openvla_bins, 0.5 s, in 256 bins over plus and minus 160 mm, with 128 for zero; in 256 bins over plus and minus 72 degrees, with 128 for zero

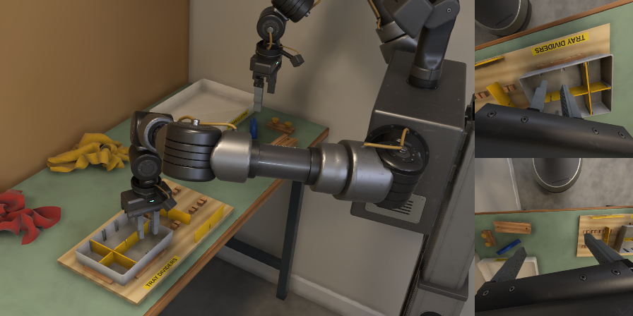R 74 -164 1518, -6 84 54, -34 49 -80, 110. L -219 177 1356, -7 84 54, -85 23 -47, 26. Camera 990, 6 -84 -54

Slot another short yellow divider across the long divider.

128 128 128 128 128 128 255 201 106 174 123 188 167 60
